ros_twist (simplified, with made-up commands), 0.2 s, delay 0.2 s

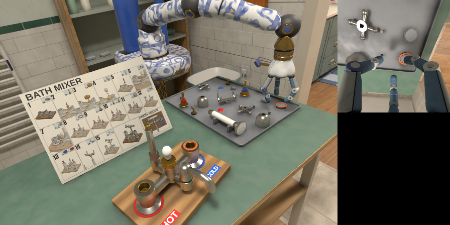R 672 160 69, 0 0 -100, 41 91 0, 53, tips 0 -35 147, 30 17 146, -30 18 146. Base. Camera 1066 -553 498, -74 43 -52, 57 81 -13

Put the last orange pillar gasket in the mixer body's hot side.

twist: {linear: {x: 0.000, y: 0.048, z: -0.050}, angular: {x: -0.01, y: 0.03, z: 0.31}}
gripper: {position: 0.054}
thumb: {thumb_x: 0.000, thumb_y: 0.000, thumb_z: 0.000}
index: {index_x: 0.000, index_y: 0.000, index_z: 0.000}
middle: {middle_x: 0.000, middle_y: 0.000, middle_z: 0.000}
cmd_vel: {linear: {x: 0.000, y: 0.000}, angular: {z: 0.00}}
